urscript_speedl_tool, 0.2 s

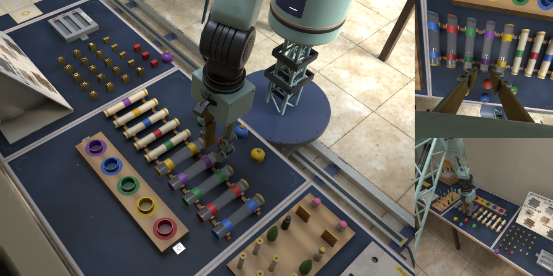R 62 829 608, 0 100 0, -66 0 75, 42. Base. Camera 896, 4 79 61, 100 -5 0

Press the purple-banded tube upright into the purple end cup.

speedl(in_tool([-0.002, 0.001, 0.075, 0.00, 0.00, 0.00]), a=5)
rq_move(195)
set_base([0.000, 0.000, 0.00])
